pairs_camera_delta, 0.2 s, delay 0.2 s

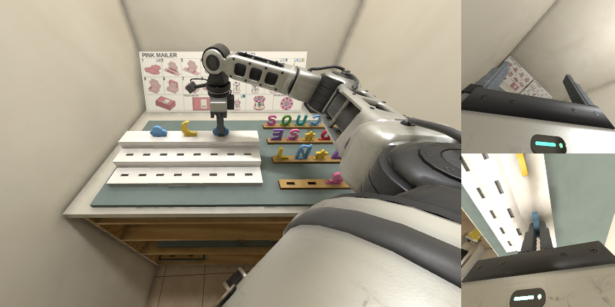R -34 -88 533, 0 72 69, -1 -69 72, 8. L -323 -372 -87, -9 -58 81, 81 -51 -28, 110. Base. Head -38 44. Camera 436, 0 -72 -69

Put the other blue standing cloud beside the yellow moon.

R: position x=+0 y=+4 z=+4 grip=-8 | L: position x=+0 y=+0 z=+0 | base forward=+0 left=+0 turn_left=+0.0
